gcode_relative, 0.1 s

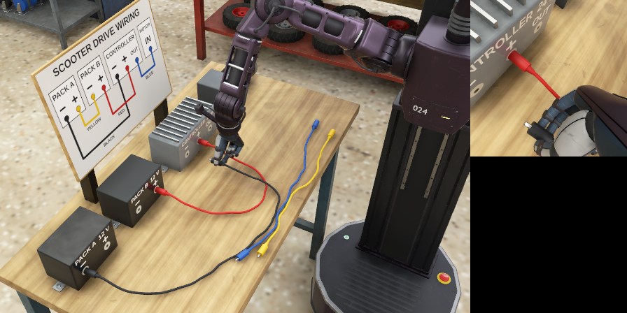R 357 -480 51, 55 -8 -83, -83 -1 -55, 12, tips 12 27 104, 20 51 105, 5 51 105, -9 35 47, -18 35 43. Base. Camera 1261 105 1072, -63 -37 -68, -50 86 0

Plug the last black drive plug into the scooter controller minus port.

G91 G1 X-0.1 Y-0.4 Z-1.6 A0.1 B0.1 C0.4 S0.0
